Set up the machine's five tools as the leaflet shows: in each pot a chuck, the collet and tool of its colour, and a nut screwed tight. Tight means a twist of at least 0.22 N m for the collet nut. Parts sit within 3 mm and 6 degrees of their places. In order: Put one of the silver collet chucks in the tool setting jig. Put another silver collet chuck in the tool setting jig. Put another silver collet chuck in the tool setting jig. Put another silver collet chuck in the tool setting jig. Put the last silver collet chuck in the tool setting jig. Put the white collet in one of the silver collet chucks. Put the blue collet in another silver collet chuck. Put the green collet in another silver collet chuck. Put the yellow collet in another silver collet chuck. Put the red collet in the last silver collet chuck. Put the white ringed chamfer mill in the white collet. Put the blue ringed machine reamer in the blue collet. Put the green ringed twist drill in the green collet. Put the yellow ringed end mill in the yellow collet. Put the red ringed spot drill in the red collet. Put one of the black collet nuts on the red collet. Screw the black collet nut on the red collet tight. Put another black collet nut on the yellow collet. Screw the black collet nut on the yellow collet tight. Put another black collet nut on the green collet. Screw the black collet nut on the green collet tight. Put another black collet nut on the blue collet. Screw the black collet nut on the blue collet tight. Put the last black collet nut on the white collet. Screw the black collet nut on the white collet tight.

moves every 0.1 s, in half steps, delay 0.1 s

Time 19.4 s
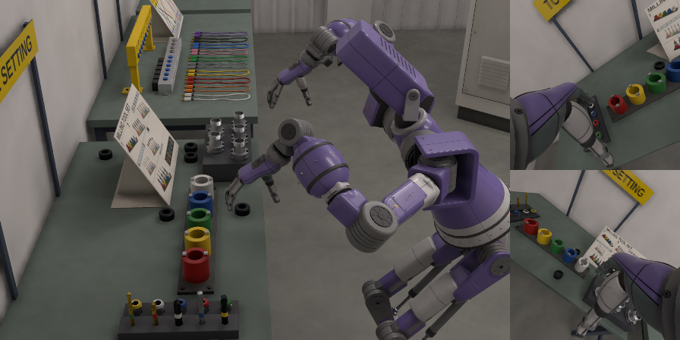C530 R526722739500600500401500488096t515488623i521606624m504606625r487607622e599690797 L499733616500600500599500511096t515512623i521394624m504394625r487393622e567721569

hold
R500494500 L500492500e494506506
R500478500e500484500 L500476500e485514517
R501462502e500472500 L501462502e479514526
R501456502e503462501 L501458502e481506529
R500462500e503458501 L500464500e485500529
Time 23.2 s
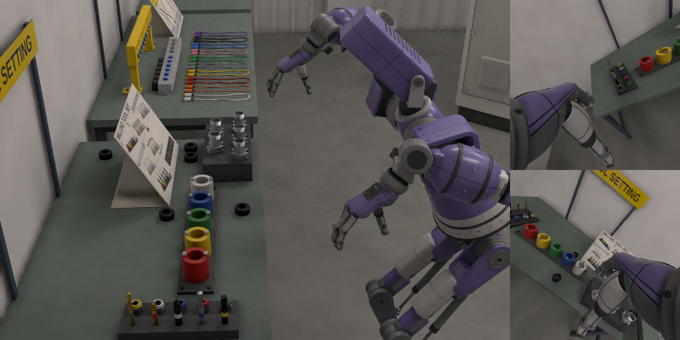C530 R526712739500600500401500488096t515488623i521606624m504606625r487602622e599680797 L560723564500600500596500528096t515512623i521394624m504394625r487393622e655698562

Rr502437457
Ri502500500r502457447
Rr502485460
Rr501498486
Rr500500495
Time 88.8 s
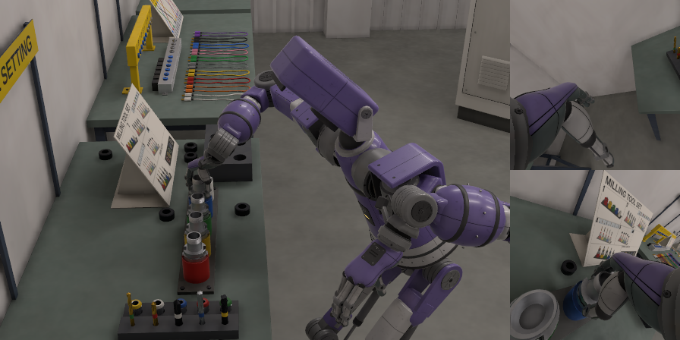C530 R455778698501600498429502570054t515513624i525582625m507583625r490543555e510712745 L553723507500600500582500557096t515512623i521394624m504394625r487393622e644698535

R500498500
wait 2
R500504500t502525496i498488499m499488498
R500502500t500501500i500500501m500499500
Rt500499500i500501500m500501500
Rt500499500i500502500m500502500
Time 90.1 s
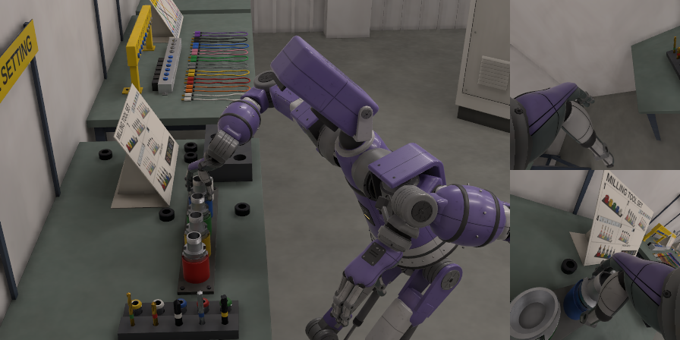C530 R455778698500600498429502571075t515502624i524592626m507593625r490541560e510712745 L554723507500600500582500557096t515512623i521394624m504394625r487393622e644698535

Rt500502501i500497500m500497500r500499507
Rt500502500m500496500r500500507
R500498500r500500507
Rm500499500
R500486500t500496500i500504500m500504500r500500503
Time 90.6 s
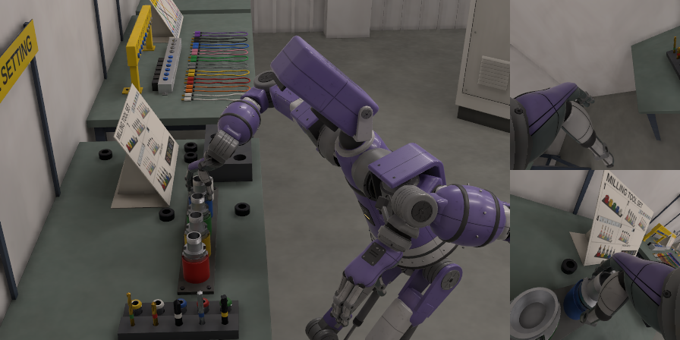C530 R455778698501600498429502571070t515504624i524589626m507589625r490540571e510712745 L554723507500600500582500557096t515512623i521394624m504394625r487393622e644698535

R500464500r500501501
R500440500r500501499
R500422500
R504420517r500499495
R509426544502502499500r500499495e545484521
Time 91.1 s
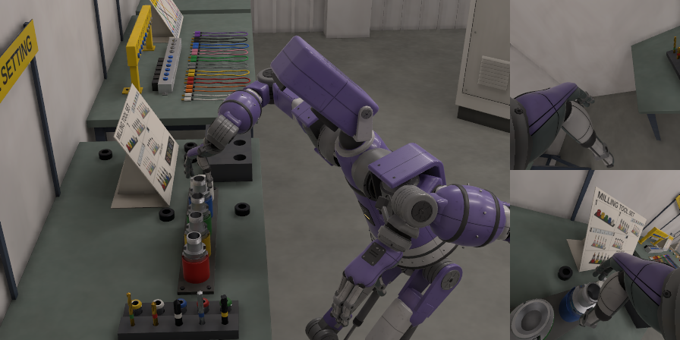C530 R455762699500600498429502570078t515500624i524593626m507593625r490541570e513708746 L554723507500600500582500557096t515512623i521394624m504394625r487393622e644698535

R516440573502504499500e572474527
R521462591500504500500e591472527
R523476602500504500500e600468522
R521482606500506500500e598472515
R523486609500506500500e593476507
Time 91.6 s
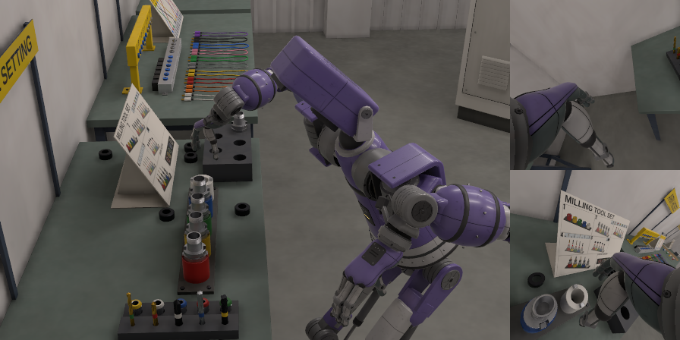C530 R460752723501600498432502573078t515500624i524593626m507593625r490540566e537701753 L554723507500600500582500557096t515512623i521394624m504394625r487393622e644698535

R522488607501506502500e585484502
R523490609501506502500e575490499
R524494608502506499500
R524496611502506499500
R523498609501508502500
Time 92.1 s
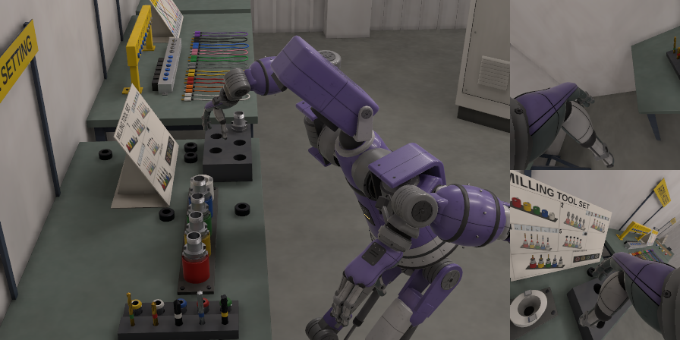C530 R466749752501600499436501577078t515500624i524593626m507593625r490540566e556698752 L554723507500600500582500557096t515512623i521394624m504394625r487393622e644698535

R524498608501508502500
R523500606503506501500e524506496
R523502609503506501500e518510498
R522504607501506502500e509508499
R523506606501506502500e501508502
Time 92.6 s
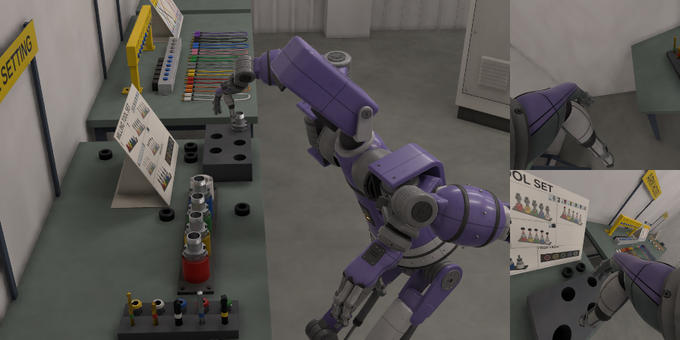C530 R472750782500600499441501580078t515500624i524593626m507593625r490540566e562699751 L554723507500600500582500557096t515512623i521394624m504394625r487393622e644698535

R523508606502506499500e495514503
R522510607502506499500
R521516606503506501500
R521522603
R519528592501504502500
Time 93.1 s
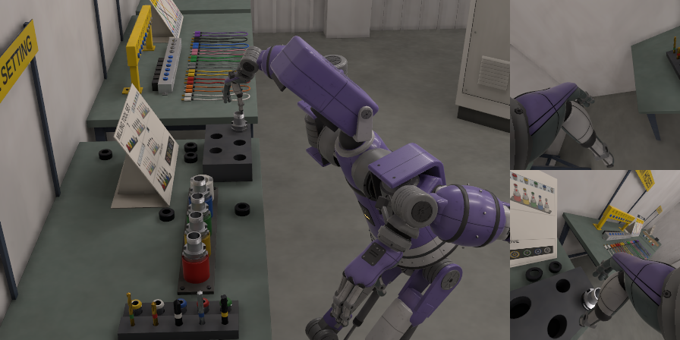C530 R478753810500600500444500583078t515500624i524593626m507593625r490540566e558703753 L554723507500600500582500557096t515512623i521394624m504394625r487393622e644698535

R515534571
R506536539502502499500
R500528514
hold
hold
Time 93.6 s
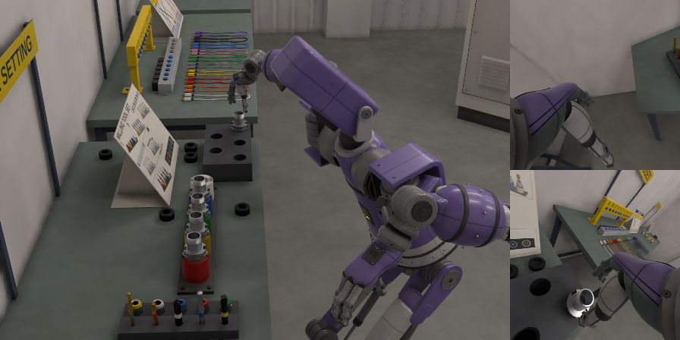C530 R480761821500600500446500584078t515500624i524593626m507593625r490540566e552707754 L554723507500600500582500557096t515512623i521394624m504394625r487393622e644698535

hold
hold
hold
R500518500t500504500i500497500m500496500
R502536499
R500548500498502501500
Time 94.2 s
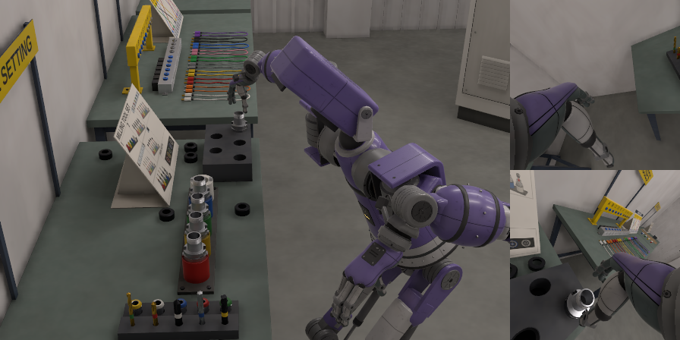C530 R480763821500600500446500584075t515502624i524592626m507591625r490540566e552708754 L554723507500600500582500557096t515512623i521394624m504394625r487393622e644698535

R500554500t500505501m500498500
R500554500501500502500t500514500i499495500m500494499r500500497
R500552500t500503500i500497500m500497500r500500499
R500546500t500502499i500497499m500495500
R501538502t500502500i500497500m500495501r500500502
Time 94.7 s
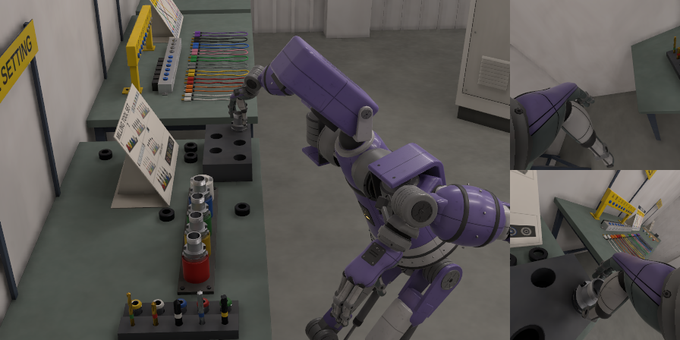C530 R480777820499600500446500584061t515511625i523587626m507586625r490540565e551713754 L554723507500600500582500557096t515512623i521394624m504394625r487393622e644698535

R499522498t500499500i500496500m500495500
Ri500495500m500501500r500500501
Ri500496500
R500500500t500508500m500495499
Rt501526496i499489499m499486497r500500497
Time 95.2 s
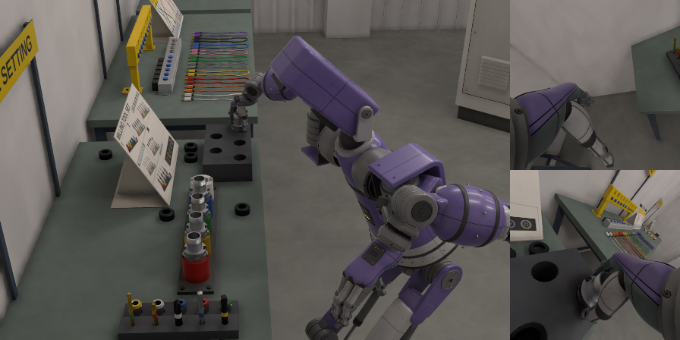C530 R480781821499600500446499584059t515509625i524583626m506584625r490540566e550714754 L554723507500600500582500557096t515512623i521394624m504394625r487393622e644698535

Rt503542490i498480497m499479495
Rt504545487i498477496m499477494r500500497
Rt504546485i498475495m500475493r500500497
hold
Rr500500497
Rt503545485r500501497
hold
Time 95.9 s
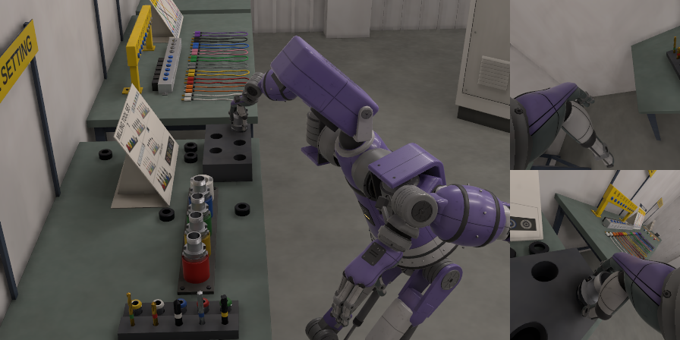C530 R480781821499600500446499584054t516512624i524582625m506582625r490540561e550714754 L554723507500600500582500557096t515512623i521394624m504394625r487393622e644698535

R500496500r500501497
R500480500
R500456500
R499430498r500501498
R501416497e512478500
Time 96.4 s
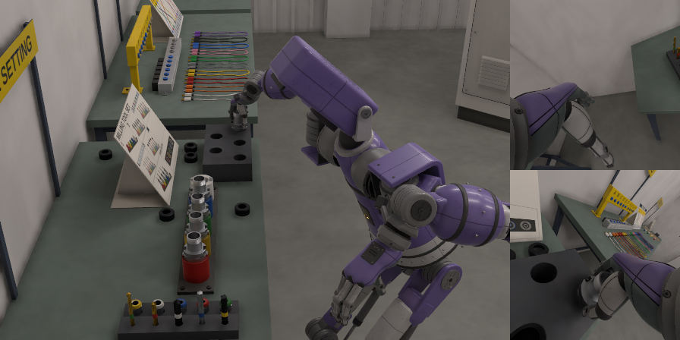C530 R480776821500600500446500584054t515512624i524582625m506582625r490542557e552711754 L553722508500600500582500557096t515512623i521394624m504394625r487393622e644698535

R498404494
R495408484
R487422454
R480434425
R473446403
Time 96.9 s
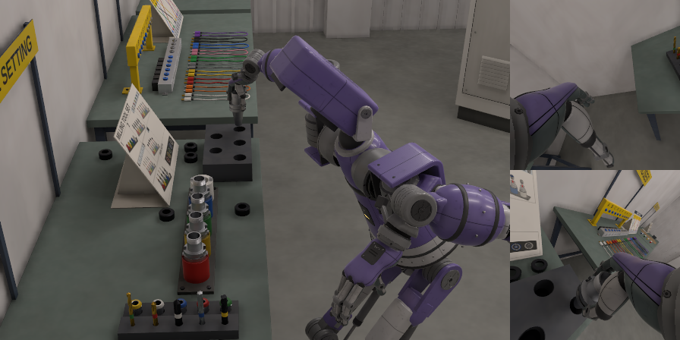C530 R478756814500600500446500584054t515512624i524582625m506582625r490542556e557703753 L553722508500600500582500557096t515512623i521394624m504394625r487393622e644698535

R474460400
R472470394e509482496
R472476397e503492498
R472478397
R472482394
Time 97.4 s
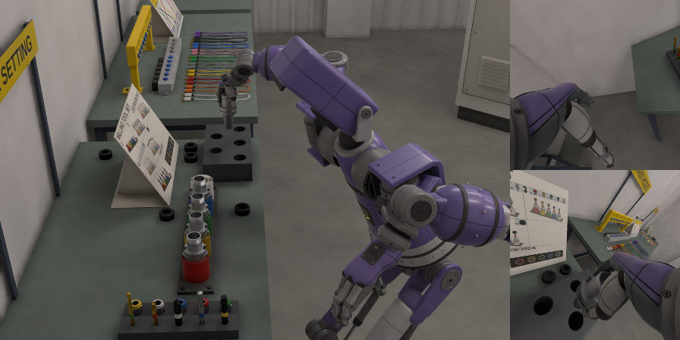C530 R471748787499600501446499584054t515512624i524582625m506582625r490542556e559698752 L553723507500600500582500557096t515512623i521394624m504394625r487393622e644698535

R469484394
R471488395
R469490394e458506505
R471494395e451508505
R470496391e443508504
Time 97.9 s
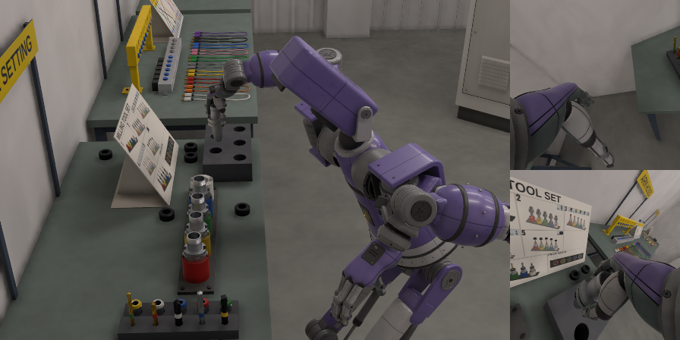C530 R463747758499600500446499584054t515512624i524582625m506582625r490542556e550697753 L553723507500600500582500557096t515512623i521394624m504394625r487393622e644698535

R472500397
R471504395
R473510399
R477518413
R482524431500498500500
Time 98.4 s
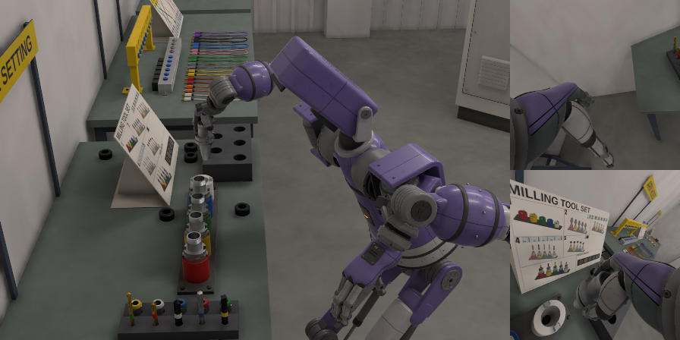C530 R455750731499600500446499584054t515512624i524582625m506582625r490542556e531701751 L553723507500600500582500557096t515512623i521394624m504394625r487393622e644698535

R489526457
R497524481
R500512496
hold
hold
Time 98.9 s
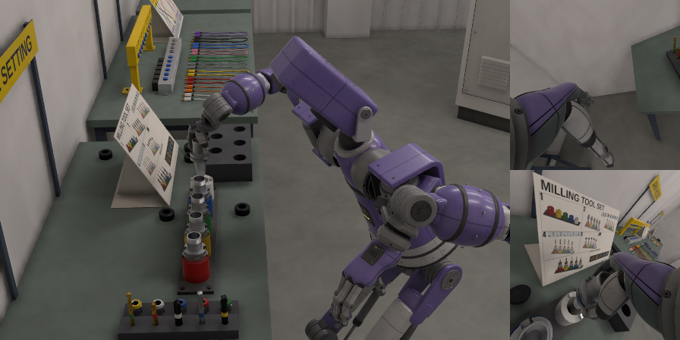C530 R453757723499600500446500584054t515512624i524582625m506582625r490542556e525703750 L553723507500600500582500557096t515512623i521394624m504394625r487393622e644698535

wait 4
R502490499
hold
hold
hold
R504494500501504502500
R506498498499506503500
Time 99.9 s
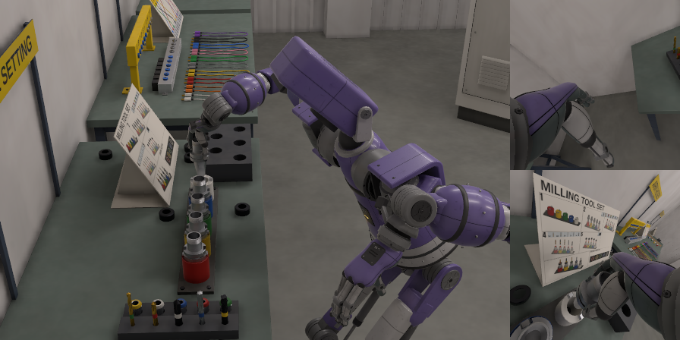C530 R453757723499600500446500584054t515512624i524582625m506582625r490542556e526703750 L553723507500600500582500557096t515512623i521394624m504394625r487393622e644698535

R505512497
R503528498
R502540499
R500542500
R500540500
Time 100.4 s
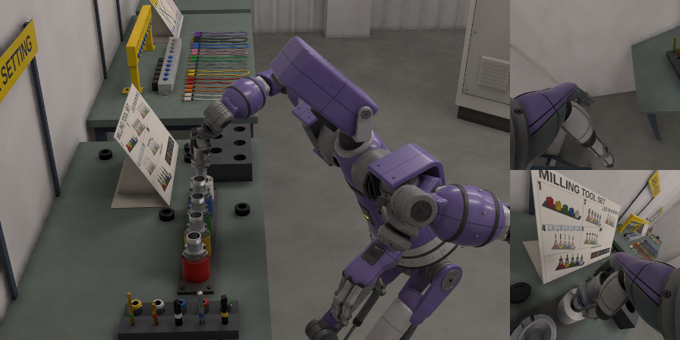C530 R454766723499600500448500585054t515512624i524582625m506582625r490542556e524703750 L553723507500600500582500557096t515512623i521394624m504394625r487393622e644698535

R502538499t505545485r500501500
R502526499
R502514499
R503508501
R503508501
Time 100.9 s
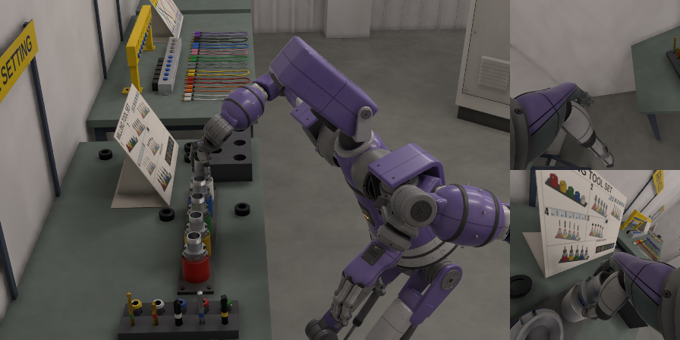C530 R454775723499600500448500585054t516512624i524582625m506582625r490543556e522704749 L553723507500600500582500557096t515512623i521394624m504394625r487393622e644698535

R500508500
R500506500
R502500499
hold
hold
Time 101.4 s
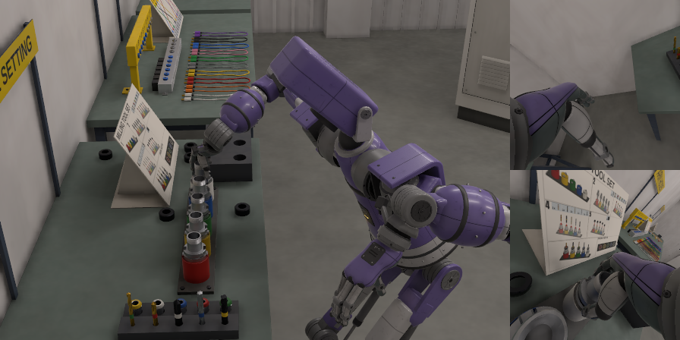C530 R454778723498600500448499585054t516512624i524582625m506582625r490543556e521705749 L553723507500600500582500557096t515512623i521394624m504394625r487393622e644698535

R502502499t502535491i498481497m500481495
Rt500512499i499494500m500493499
R502500499t500499500i500501500m500501500
Rt500499500i500501500m500501500
Rt500499500i500502500m500502500
Rt500499500i500502500m500502500
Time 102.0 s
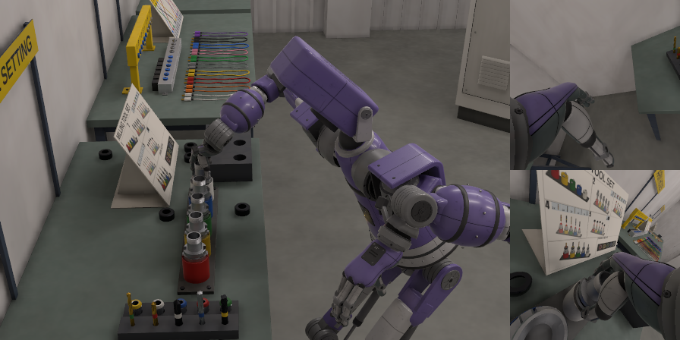C530 R454778723498600500448499585060t516509624i524585625m506585625r490543556e521705749 L554723507500600500582500557096t515512623i521394624m504394625r487393622e644698535

Rt500495500i500505500m500505500r500499502
Rt500491500i500510500m500510500r500499505
Rt499494500i500507500m500507500r500499505
Rt499498500i500502500m500502500r500499505
Ri500497500m500497500r500499505
Rt500501500i500496500r500499504
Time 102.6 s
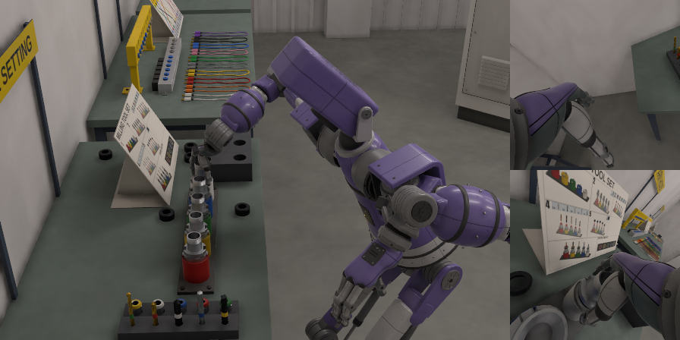C530 R454778723498600500448499585073t515503624i524592626m506592625r490541563e521705749 L554723507500600500582500557096t515512623i521394624m504394625r487393622e644698535

Rt500501500m500498500r500499503
Rm500499500
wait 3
R500498500
R500494500
R500476500
R500454500t500502500i500498500m500497500e516500506
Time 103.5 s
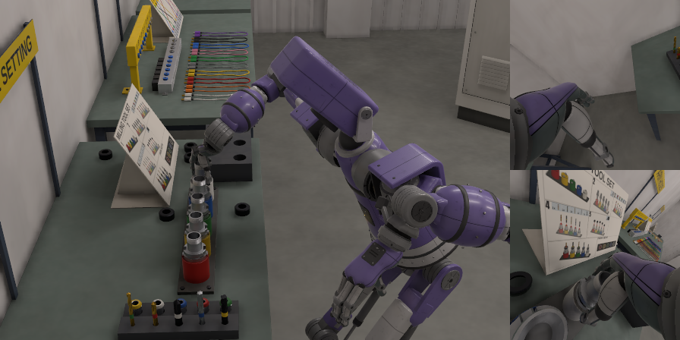C530 R454777723498600500448499585070t515504624i524589625m506590625r490540566e522704749 L554723507500600500582500557096t515512623i521394624m504394625r487393622e644698535

R500434500t500508500i500492500m500492500
R500424496t500512500i500488500m500488500
R496428472t500504500i499498500m500498500
R493438445500498500500t501518498i499492499m500491498r500500498
R488460419502496499500t500502500i500497500m500497500r500500501
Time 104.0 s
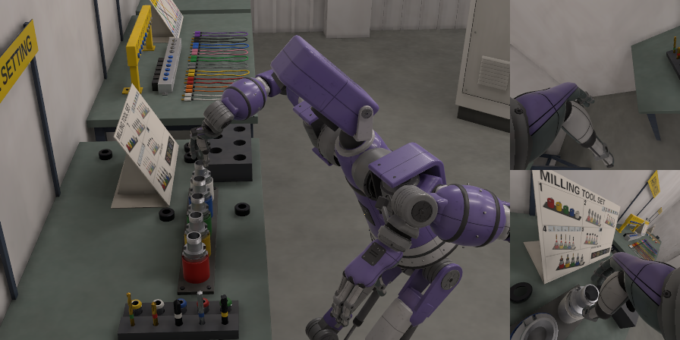C530 R454759719498600500448499585053t515513625i524581626m506581626r490540566e521705749 L554723507500600500582500557096t515512623i521394624m504394625r487393622e644698535

R487480406502496499500t500501500i500498500m500498500r500500501
R488490415499496498500t499495501i500500501m500501501
R490496433499496498500
R493498441500496500500i500499500
R492500439e449506466 Le501500502
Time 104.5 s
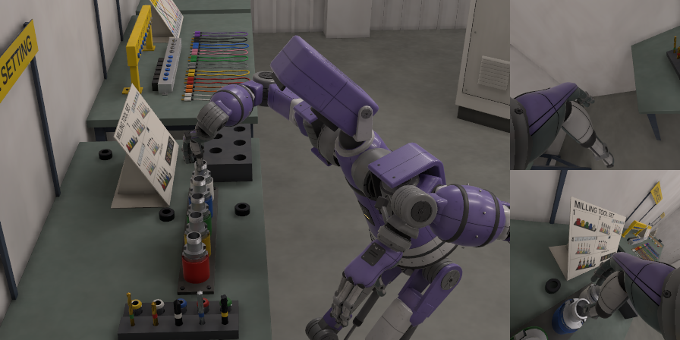C530 R451754698499600500445499583046t515516625i523577626m506578626r490540566e503713740 L554723507500600500582500557096t515512623i521394624m504394625r487393622e644698535

R492500439500496500500e450490463
R490498440500496500500e453478461 Le499504498
R492500439499496498500e454480458
R490502426499496498500e446480446
R488504408500494500500e437478429
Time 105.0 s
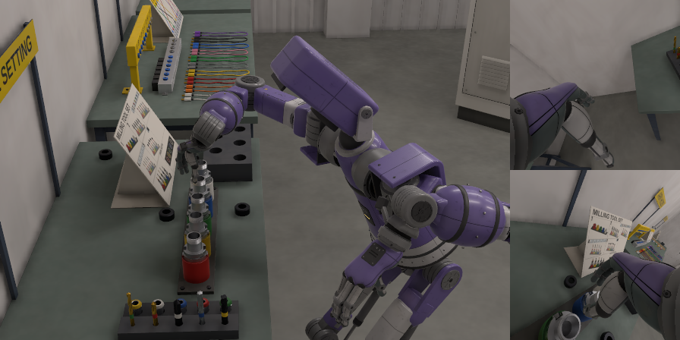C530 R449754681499600500442499581046t515516625i523577626m506578626r490540566e489709728 L554723507500600500582500557096t515512623i521394624m504394625r487393622e644698535

R488506396500492500500e437472417
R487506392499492498500e443460408 Le498498501
R486508393499494498500e452452403
R487510394498494501500e461450399
R488512396498492501500e472450397
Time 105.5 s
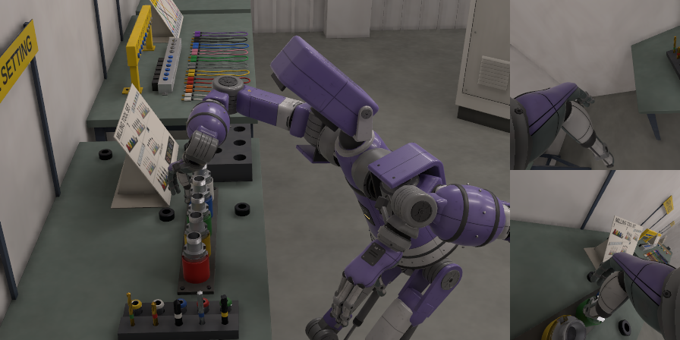C530 R445756653500600500437500578046t515516625i523577626m506578626r490540566e475698703 L554723507500600500582500557096t515512623i521394624m504394625r487393622e644697535

R488512396500492500500e477466394
R485512395500494500500e481490396
R487518394499494498500e485506395
R486522397497492499500e491514406
R487524394498492501500
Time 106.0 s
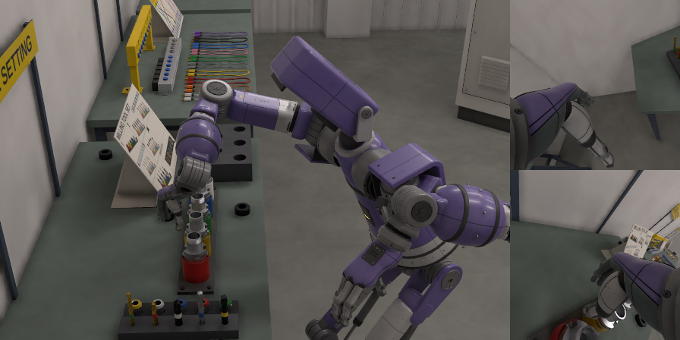C530 R442760625500600501433500574046t515516625i523577626m506578626r490540566e471695675 L554723507500600500582500557096t515512623i521394624m504394625r487393622e644698535

R487526399498494501500
R487530399498494501500
R485536400498494501500
R488544403500494500500
R489554417500494500500
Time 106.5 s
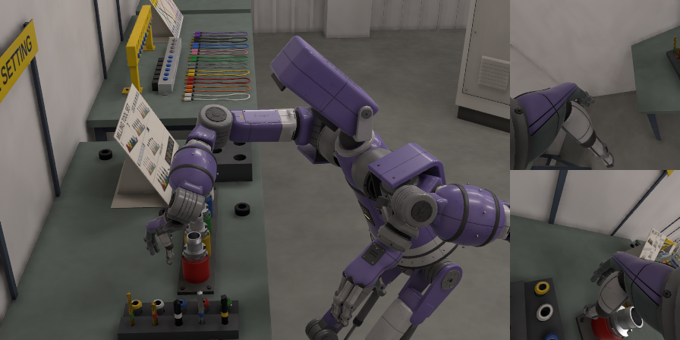C530 R439768597500600500429500570046t515516625i523577626m506578626r490540566e474704648 L554723507500600500582500557096t515512623i521394624m504394625r487393622e644697535

R492560432
R493556459
R496544483498498501500
R499526498
R499512503
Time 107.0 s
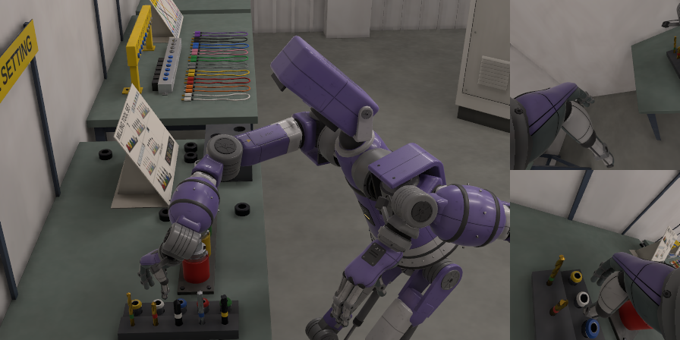C530 R437782584501600500427501568046t515516625i523577626m506578626r490540566e480714636 L554723507500600500582500557096t515512623i521394624m504394625r487393622e644697535

R498502501
hold
R500500500
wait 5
R498502501
hold
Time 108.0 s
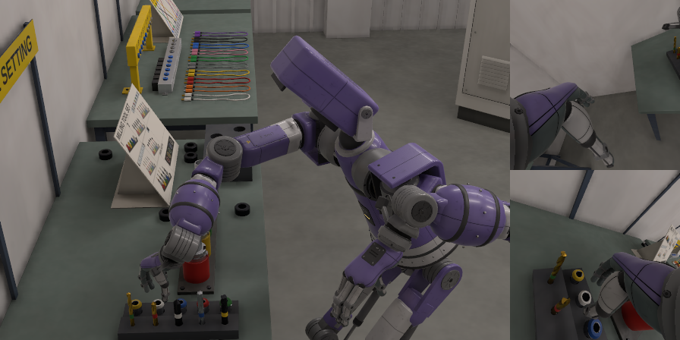C530 R437782585500600500427501568046t515516625i523577626m506578626r490540566e479715636 L554723507500600500582500557096t515512623i521394624m504394625r487393622e644697535

hold
hold
R498512501501498502500t500505500i500496500m500496500
R499526503t501505499i500497499m500497499r500500499
R501538502t500503500i500498500m500498500r501500500
R500538500t500503500i500499500m500499500
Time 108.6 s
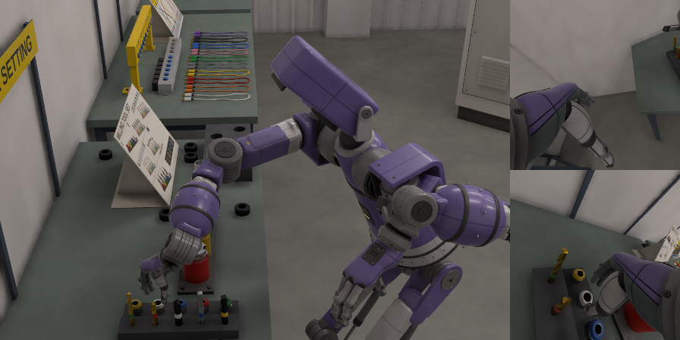C530 R437786585500600500426500567039t515520624i523574625m506575625r490540566e480718636 L554723507500600500582500557096t515512623i521394624m504394625r487393622e644697535

R500534500t500506499i500497500m500497500r500500499
R498524501t500504500i500496500m500495500r499500500
R500514500t500505500i500495500m500495500
R500504500i500496500m500495500r500500501
Rt500504500i500495500m500495500
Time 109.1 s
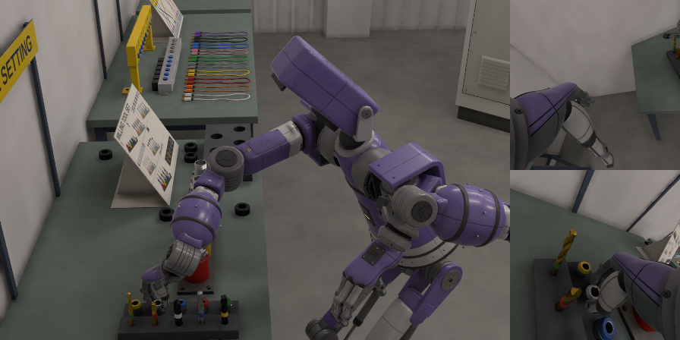C530 R437793585500600500426500567030t515525625i523569625m506570625r490540566e481721635 L554723507500600500582500557096t515512623i521394624m504394625r487393622e644697535

Rt500499500i500495500m500495500
Rt500501500i500499500m500499500
Rt500507498i500499499m500498499r500500499
Rt501513497i500498499m500497498r500500497
Rt501515496i499495499m500495498
Rt501513497i499494499m500494498r500500497
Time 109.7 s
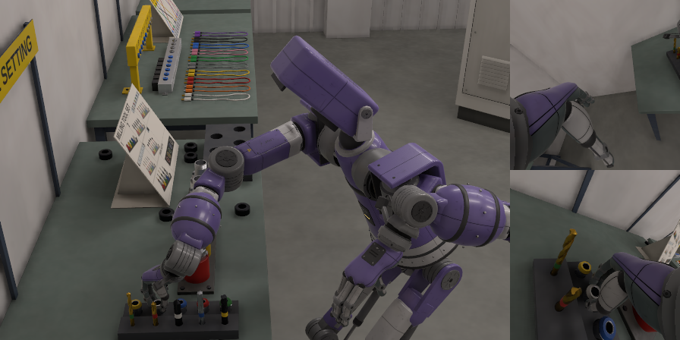C530 R437793585500600500426500567025t515527624i524567625m506567625r490541564e481721635 L554723507500600500582500557096t515512623i521394624m504394625r487393622e644697535

Rr500500497
hold
Ri499494498r500500497
R500496500r500501497
R500478500
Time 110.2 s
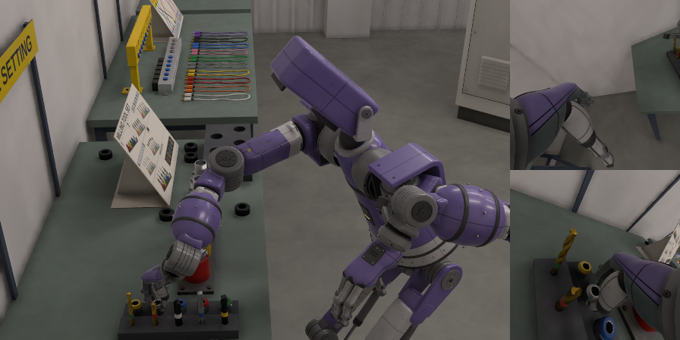C530 R437793585500600500426500567024t515527624i524567625m506567625r490541560e481721635 L554723507500600500582500557096t515512623i521394624m504394625r487393622e644697535

R500454504r500501497e489464512
R501432521500496500500e476444537
R504418540500494500500e467436559
R507420562500492500500r500501499e465434582
R510430579500490500500
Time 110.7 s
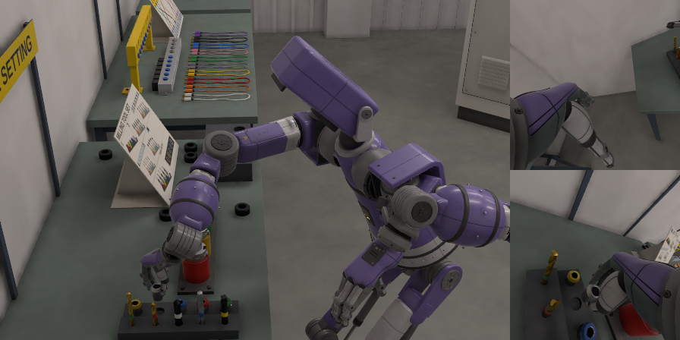C530 R437778591499600500424499565024t515527624i524567625m506567625r490542557e474707647 L554723507500600500582500557096t515512623i521394624m504394625r487393622e644698535

R512438590501490497500
R512446597501490497500
R513454601502490499500
R514460603502488499500e502464613
R513466601501488497500
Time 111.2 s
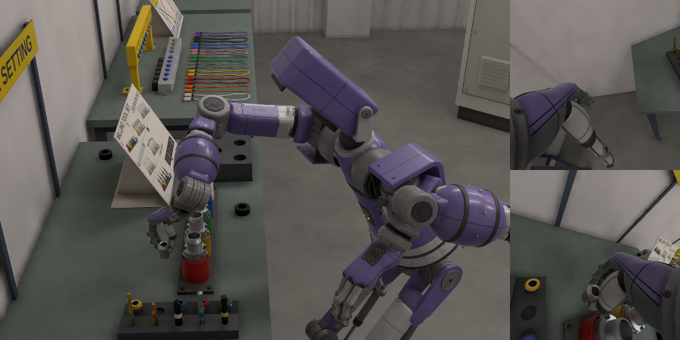C530 R440763616499600500418499557024t515527624i524567625m506567625r490543556e470696677 L554723507500600500582500557096t515512623i521394624m504394625r487393622e644697535

R513468601501488497500
R514472603502488499500
R513474606502488499500
R513476606502488499500e546500616
R514478607500488500500e558506615
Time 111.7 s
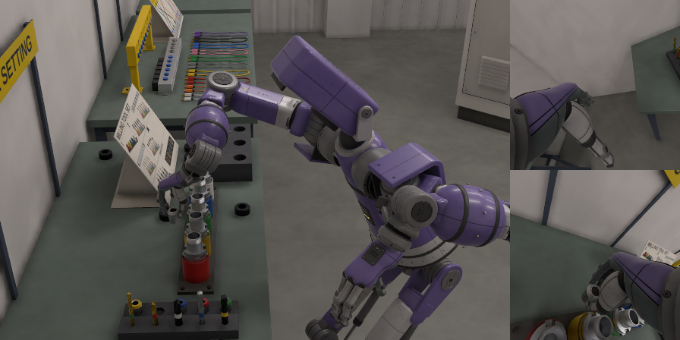C530 R444755644499600500412500547024t515527624i524567625m506567625r490543556e478694709 L554723507500600500582500557096t515512623i521394624m504394625r487393622e644697535

R515480605500488500500
R513482606502488499500
R512486604502488499500
R513488606502488499500
R514488607500488500500
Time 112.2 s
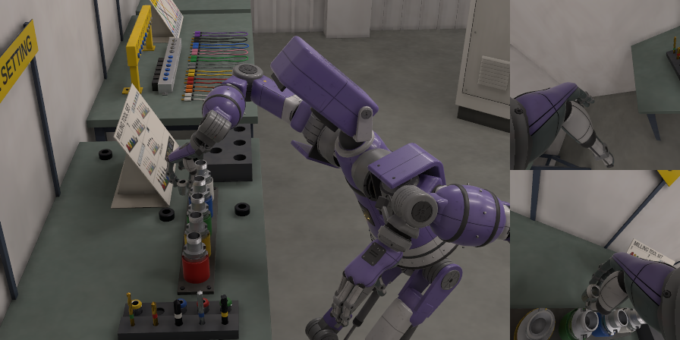C530 R447750672499600500407499536024t515527624i524567625m506567625r490543556e499705737 L554723507500600500582500557096t515512623i521394624m504394625r487393622e644698535

R516490606500488500500
R514494607502488499500e601558554
R513496606502490499500
R516500609502492499500
R515504605500492500500
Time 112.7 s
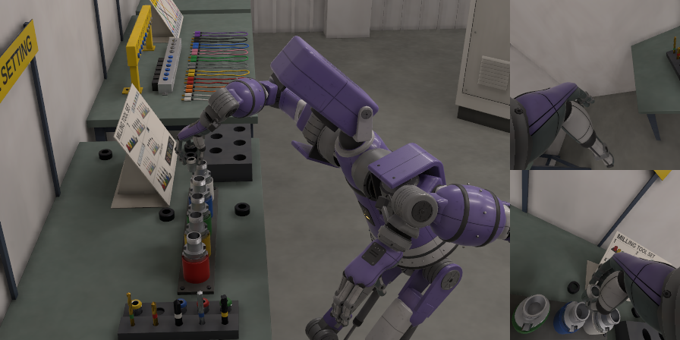C530 R451748701500600500404500527024t515527624i524567625m506567625r490543556e526720751 L554723507500600500582500557096t515512623i521394624m504394625r487393622e644698535

R515512600500492500500
R512520585500492500500e563534502
R506528558
R502530525
R501518509
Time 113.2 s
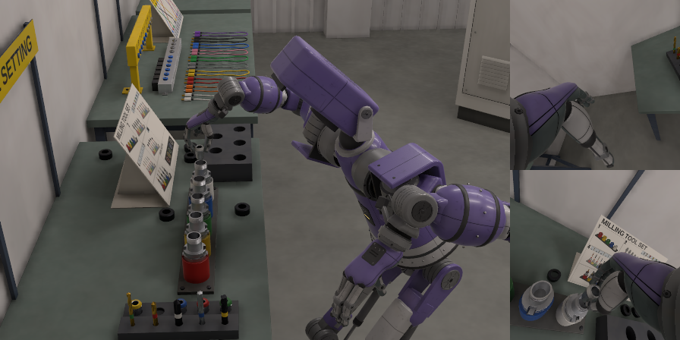C530 R454753722500600499402500521024t515527624i524567625m506567625r490543556e542727752 L554723507500600500582500557096t515512623i521394624m504394625r487393622e644698535

R501506502
hold
hold
hold
R501500497
R501504497501498502500
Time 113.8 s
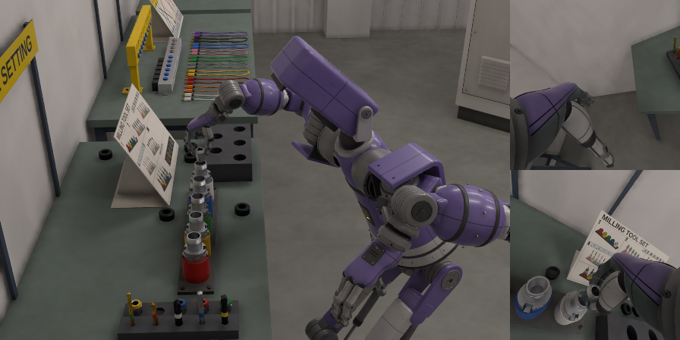C530 R454755723500600500402500521024t515527624i524567625m506567625r490543556e543727752 L554723507500600500582500557096t515512623i521394624m504394625r487393622e644698535

R500514500
R500524500500500500500
R500526500
R500524500
R500520500e506512498
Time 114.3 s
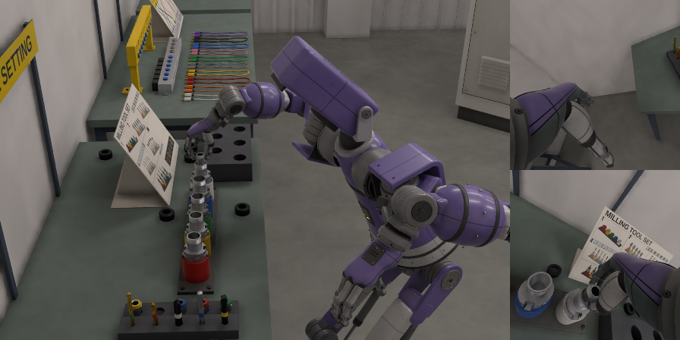C530 R454761723499600500402499520024t515527624i524567625m506567625r490543556e544728752 L554723507500600500582500557096t515512623i521394624m504394625r487393622e644698535

R500514500e503510498
R500508500
hold
hold
hold
Rt501506499i500497500m500497499
